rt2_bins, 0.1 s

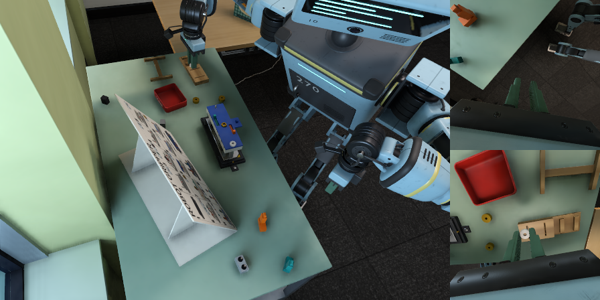R 277 -453 99, 1 0 -100, -33 -95 -1, 18. L 376 219 129, 0 0 -100, -100 -5 0, 19. Base. Camera 942 231 874, -48 -34 -81, -67 74 9

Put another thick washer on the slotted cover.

0 137 144 131 128 128 150 232 128 128 128 128 128 128 211 128 128 128
